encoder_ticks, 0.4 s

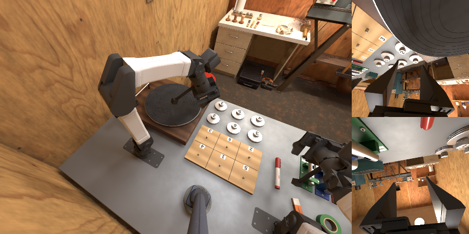R joints 0 -39 155 0 86 -3, 359 -292 927, 89 6 -45, -7 100 -1, 75. L joints 24 -5 109 48 81 -25, 360 160 954, 37 -33 -87, 76 64 8, 56. Camera -96 36 1456, 52 29 -81, 49 -87 0
2044,1608,3812,2051,3027,2019,75,2319,1991,3283,2595,2974,1761,56

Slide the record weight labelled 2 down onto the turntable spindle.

2044,1608,3812,2051,3027,2019,75,2391,2234,3037,2707,2980,1761,53
